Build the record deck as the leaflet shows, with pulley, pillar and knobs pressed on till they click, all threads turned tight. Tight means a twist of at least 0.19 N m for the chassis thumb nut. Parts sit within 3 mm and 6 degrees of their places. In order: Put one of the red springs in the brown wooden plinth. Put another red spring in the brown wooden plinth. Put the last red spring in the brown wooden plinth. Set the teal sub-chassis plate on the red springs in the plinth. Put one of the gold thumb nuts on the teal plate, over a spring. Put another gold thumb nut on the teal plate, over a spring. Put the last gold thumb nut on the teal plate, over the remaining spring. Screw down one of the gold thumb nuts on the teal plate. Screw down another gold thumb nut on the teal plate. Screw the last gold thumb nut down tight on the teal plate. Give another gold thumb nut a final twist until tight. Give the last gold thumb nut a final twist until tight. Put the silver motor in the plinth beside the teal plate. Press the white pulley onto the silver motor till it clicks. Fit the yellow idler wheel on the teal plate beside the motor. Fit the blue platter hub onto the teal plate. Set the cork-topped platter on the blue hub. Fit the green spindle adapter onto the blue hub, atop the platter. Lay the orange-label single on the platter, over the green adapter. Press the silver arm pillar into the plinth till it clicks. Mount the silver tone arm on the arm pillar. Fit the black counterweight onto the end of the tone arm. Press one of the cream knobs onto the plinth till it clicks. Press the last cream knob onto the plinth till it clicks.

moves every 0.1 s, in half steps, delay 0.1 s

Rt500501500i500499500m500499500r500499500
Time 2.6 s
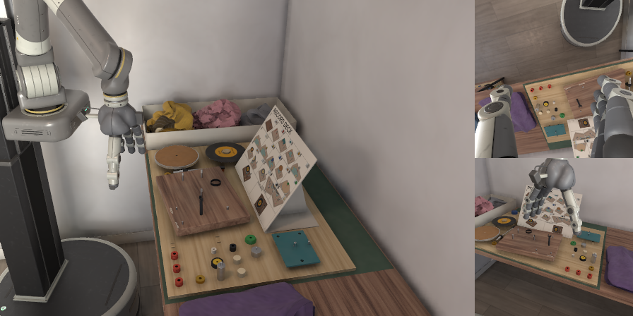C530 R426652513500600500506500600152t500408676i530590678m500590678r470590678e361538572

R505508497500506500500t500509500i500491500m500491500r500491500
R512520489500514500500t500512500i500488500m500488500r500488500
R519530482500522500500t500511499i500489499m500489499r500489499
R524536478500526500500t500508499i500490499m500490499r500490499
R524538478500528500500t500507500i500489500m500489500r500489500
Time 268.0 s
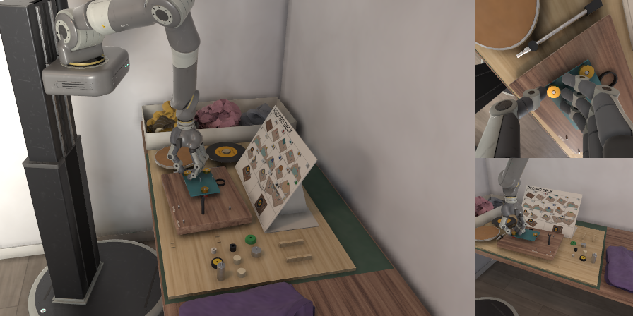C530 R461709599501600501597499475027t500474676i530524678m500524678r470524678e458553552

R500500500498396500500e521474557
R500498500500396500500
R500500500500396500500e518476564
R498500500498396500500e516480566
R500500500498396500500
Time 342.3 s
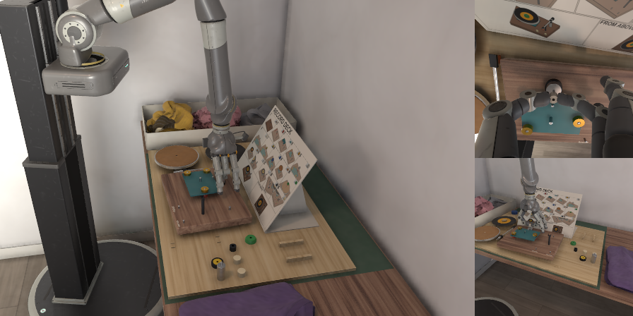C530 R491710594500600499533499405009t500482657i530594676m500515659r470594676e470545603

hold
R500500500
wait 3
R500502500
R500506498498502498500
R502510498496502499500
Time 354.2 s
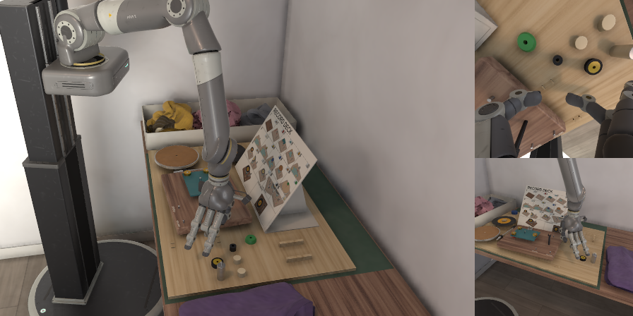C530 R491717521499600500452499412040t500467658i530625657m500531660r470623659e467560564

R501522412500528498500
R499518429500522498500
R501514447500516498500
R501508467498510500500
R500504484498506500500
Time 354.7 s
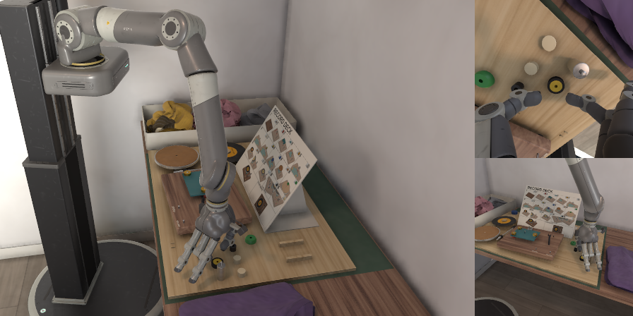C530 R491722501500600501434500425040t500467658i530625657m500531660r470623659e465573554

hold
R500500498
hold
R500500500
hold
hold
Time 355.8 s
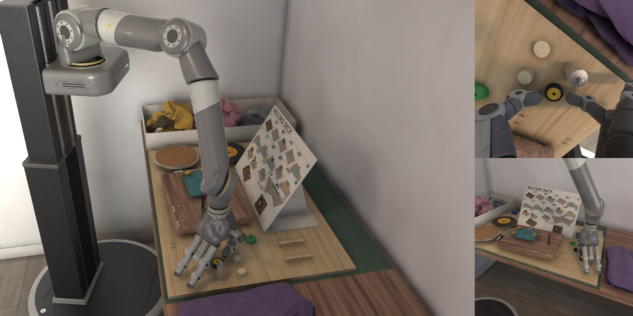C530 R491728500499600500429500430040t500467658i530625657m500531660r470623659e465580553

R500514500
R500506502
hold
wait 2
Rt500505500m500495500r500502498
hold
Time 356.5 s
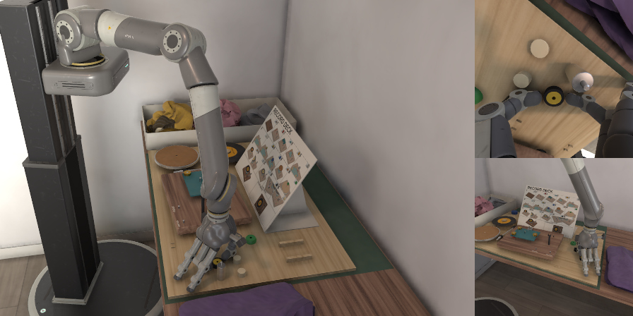C530 R491730500500600500429500430040t500467658i530625657m500531660r470623659e465582553

Rt500505500
Rm500495500
Rt500499499i500499501m500498499r500502498
Rt500501499i500497503m500495498r500499500
Rt500503498i500492506m500493497r500495504
Ri500491508r500493506
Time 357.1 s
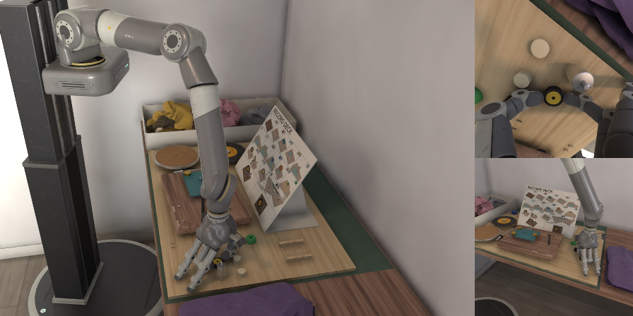C530 R491730500500600500429500430032t500470658i530623658m500526659r470620661e465582553

Rt500505499i500492506m500493498r500492506
Ri500492506r500492506
Ri500492506m500493498
Rt500505498i500492505r500492505
Ri500492505r500493505
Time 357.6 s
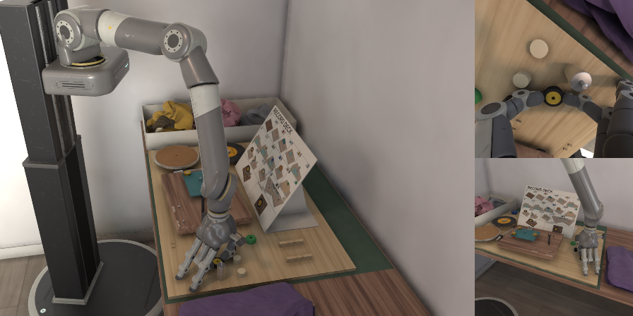C530 R491729499499600499428498430031t500471658i530615665m500525660r470615665e466581554

Ri500492505
R503496503i500492505m500492497r500492505
R500478502i500492505r500494504
R501460512503494497500i500492505r500495503
R496452529502484498500i500492505r500495503
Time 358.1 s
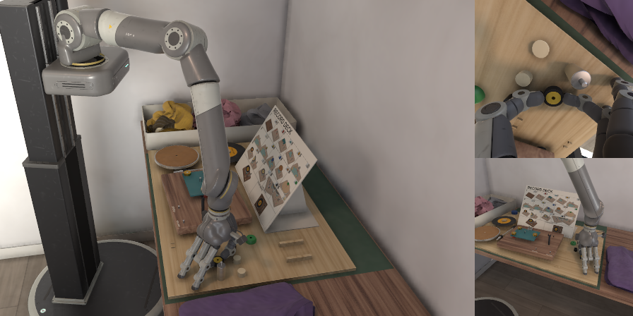C530 R491726500499600499429499430030t500471658i530606671m500525660r470607670e466576555

R495452554502470500500i500492504
R494456575502458500500
R495464589500450500500r500497501
R492470594500446502500i500497501r500498501
R491476598500446502500r500497501
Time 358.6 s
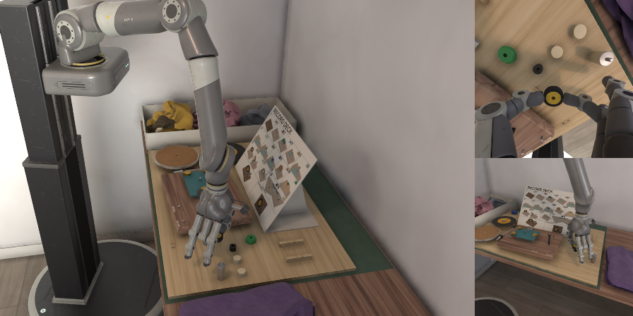C530 R490715516500600499454500411030t500471658i530597675m500525660r470602673e465560559

R493478598502446502500i500498501r500496502
R493482598502444502500
R493484598500444502500r500496501
R491486598500446502500
R491488598500446500500r500497501
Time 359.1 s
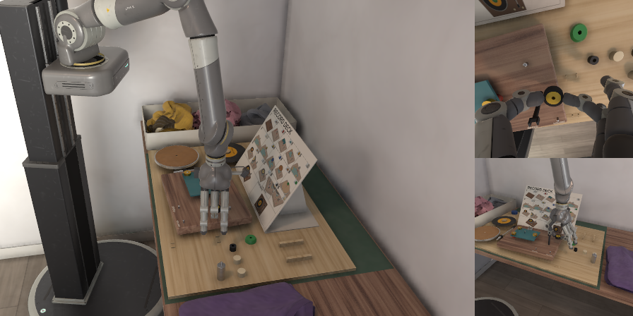C530 R488709545500600499511499401030t500471658i530595676m500525660r470596676e464546571

R493490598502444500500
R493492598502444502500
R493494598500446502500
R493496598500448502500
R493498588500452500500
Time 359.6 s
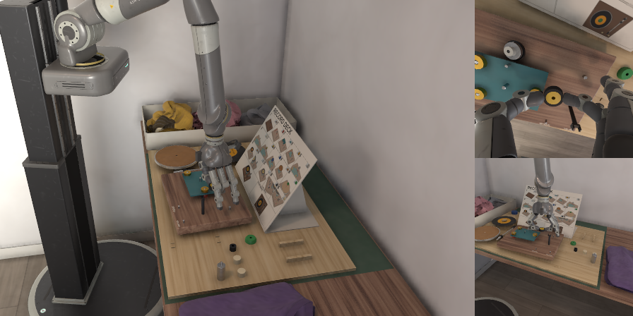C530 R486706573500600499560500420030t500471658i530595676m500525660r470594676e466541585

R492502575500458500500
R495506562502464502500
R497508550502472502500
R497510533500480500500
R498510521500490500500
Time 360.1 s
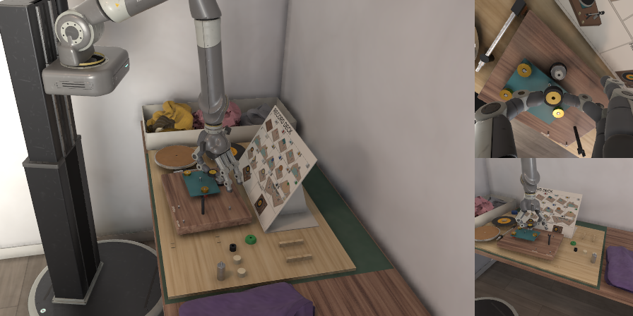C530 R484708590499600500584500445030t500471658i530595676m500525660r470594676e468541595

R500508510500496500500
hold
hold
hold
hold
hold
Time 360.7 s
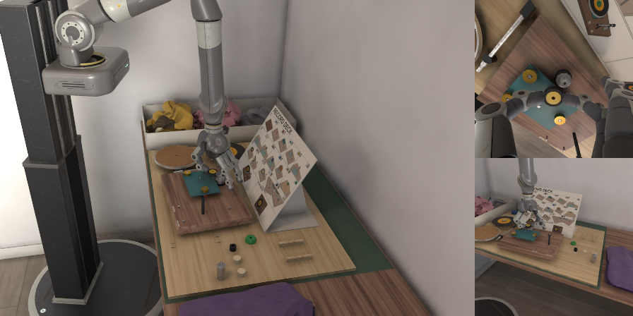C530 R484709592500600499586500448030t500471658i530595676m500525660r470594676e468542596

hold
R498500500500498500500
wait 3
R500502500
R500506498
R500510498
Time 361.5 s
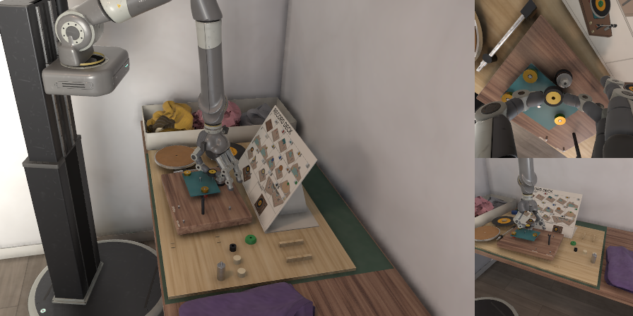C530 R484710592500600499586500449030t500471658i530595676m500525660r470594676e468543596

R500512498
R500512498
R500510500
R500512500
R498514500
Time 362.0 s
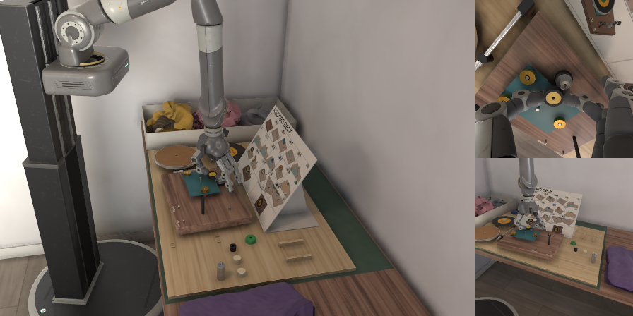C530 R484713592500600499586500449030t500471657i530595676m500525660r470594676e470546595

R498512500
R498510500
R498506500
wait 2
Rt500502500m500496499
Rt500500501m500499500
Rt500498500m500501500
Rt500497500m500502500
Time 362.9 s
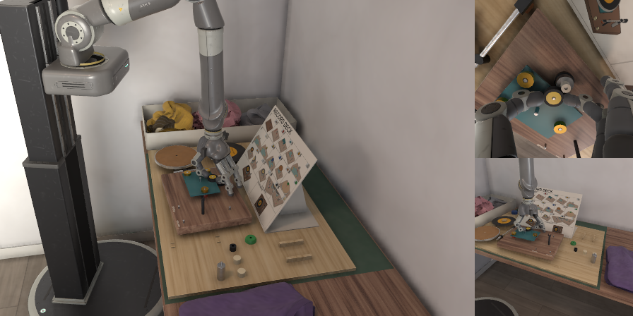C530 R484715592500600499586500449033t500471657i530595676m500527660r470594676e470548595

Rt500495500m500503500
hold
Rm500502500
Rt500497501
Rt500497501
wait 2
Rt500498501
R500490500
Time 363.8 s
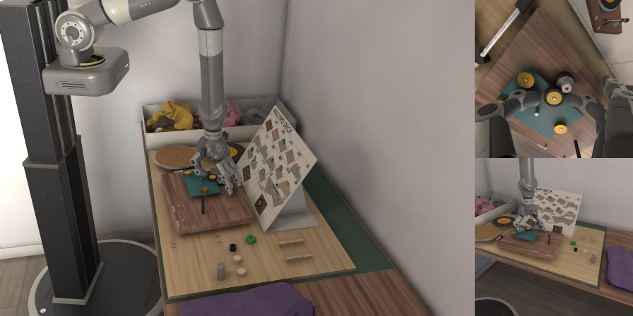C530 R484715592499600499586500449040t500466657i530595676m500530660r470594676e470548595

R500472500
R505458505t500501500i500511494m500501500r500511494
R510452516i500517491r500517491
R516460527i500520488r500517491
R523476538500500500500t500501500i500516489r500516489
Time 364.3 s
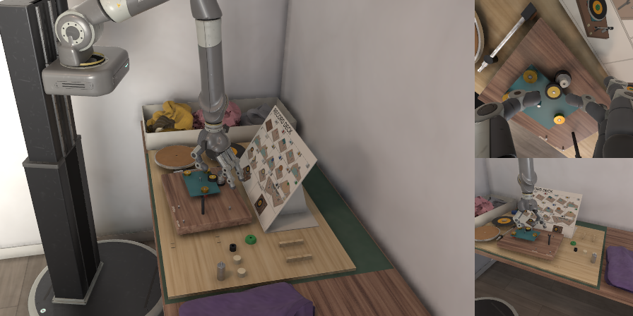C530 R485707594500600500586500449041t500466658i530603672m500530660r470603672e467540597

R522490536i500513490r500514489
R517498523i500510492r500511491
R509502512r500507494
hold
Rr500502499
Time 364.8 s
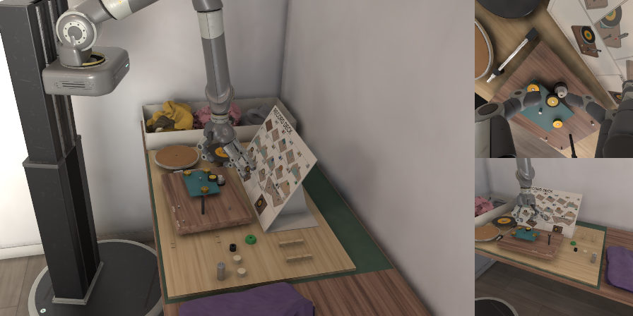C530 R489704601500600499586500449041t500466657i530624658m500531660r470623658e466538605

hold
hold
Rt500498503i500499501m500503503r500498502
Rt500487512i500491507m500515512r500490508
Rt500467520i500479515m500537519r500479515
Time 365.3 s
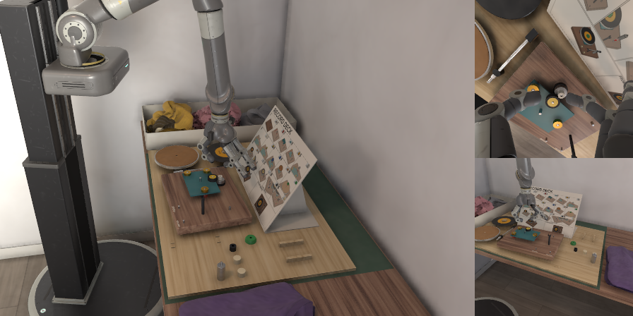C530 R489704601500600500586500449048t500463661i530622659m500535664r470622659e466538605

Rt500450517i500471518m500545516r500474517
Rt500455507i500475514m500539507r500475514
Rt500474500
Rt500486497m500513498
hold
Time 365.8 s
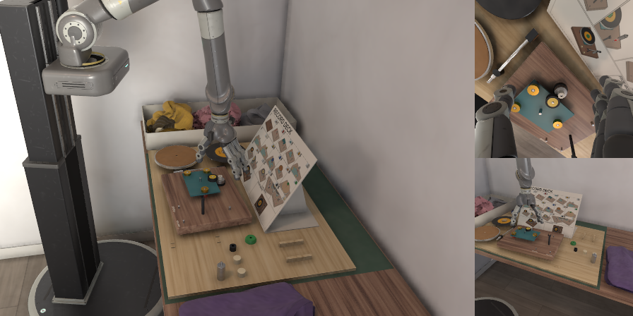C530 R489704601500600500586500449152t500411677i530592678m500587679r470592678e466538605

hold
R492490518t500507499i500491500m500492499r500491500
R484482540500500498500t500512500i500487500m500488500r500487500
R476482569i500488499m500489499
R470484595t500509499i500489499m500489499r500490499
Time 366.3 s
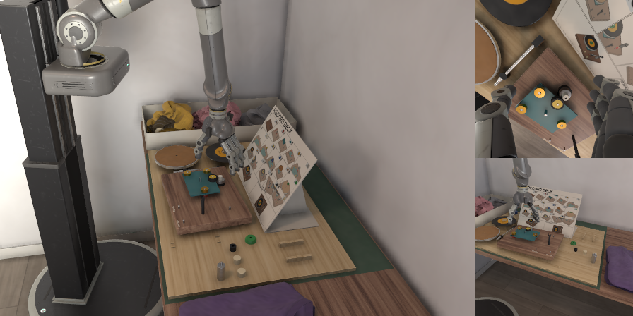C530 R487701607501600499586499449140t500417677i530580678m500580679r470580679e465536608

R472486615t500507499i500488500m500489500r500489500
R476490626t500507499i500487500m500488500r500489500
R487492630500500498500t500507499i500487500m500487500r500488500
R502494631t500507500i500487500m500488500r500489500
R521496626t500508500i500487500m500488500r500489500
